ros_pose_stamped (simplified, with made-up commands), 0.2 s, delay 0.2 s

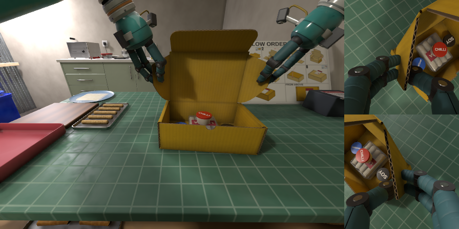R 542 -237 159, 28 42 -86, 66 -74 -14, 0, tips 0 -7 144, 12 6 146, -12 9 146. L 565 38 157, 25 -41 -88, -67 -72 15, 0, tips 0 5 145, 12 -8 147, -12 -10 146. Base. Head 0 26. Camera 195 0 220, 90 0 -43, 0 -100 0
right_pose: {position: {x: 0.5424, y: -0.2374, z: 0.1593}, orientation: {x: -0.909, y: -0.326, z: -0.211, w: 0.154}}
right_gripper: {position: 0.0000}
right_thumb: {thumb_x: 0.0000, thumb_y: -0.0073, thumb_z: 0.1444}
right_index: {index_x: 0.0115, index_y: 0.0063, index_z: 0.1455}
right_middle: {middle_x: -0.0115, middle_y: 0.0088, middle_z: 0.1462}
left_pose: {position: {x: 0.5647, y: 0.0379, z: 0.1565}, orientation: {x: 0.908, y: -0.338, z: 0.195, w: 0.154}}
left_gripper: {position: 0.0000}
left_thumb: {thumb_x: 0.0000, thumb_y: 0.0054, thumb_z: 0.1453}
left_index: {index_x: 0.0115, index_y: -0.0077, index_z: 0.1466}
left_middle: {middle_x: -0.0115, middle_y: -0.0100, middle_z: 0.1461}
base: {forward: 0.0000, left: 0.0000, turn_left: 0.000}
head: {pan: 0.000, tilt: 0.449}

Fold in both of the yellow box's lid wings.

right_pose: {position: {x: 0.5318, y: -0.2191, z: 0.1585}, orientation: {x: -0.954, y: -0.103, z: -0.237, w: 0.155}}
right_thumb: {thumb_x: 0.0000, thumb_y: 0.0197, thumb_z: 0.1271}
right_index: {index_x: 0.0115, index_y: -0.0146, index_z: 0.1345}
right_middle: {middle_x: -0.0115, middle_y: -0.0162, middle_z: 0.1336}
left_pose: {position: {x: 0.5574, y: 0.0254, z: 0.1562}, orientation: {x: 0.943, y: -0.190, z: 0.215, w: 0.169}}
left_thumb: {thumb_x: 0.0000, thumb_y: -0.0235, thumb_z: 0.1252}
left_index: {index_x: 0.0115, index_y: 0.0150, index_z: 0.1335}
left_middle: {middle_x: -0.0115, middle_y: 0.0143, middle_z: 0.1334}
head: {pan: 0.002, tilt: 0.448}
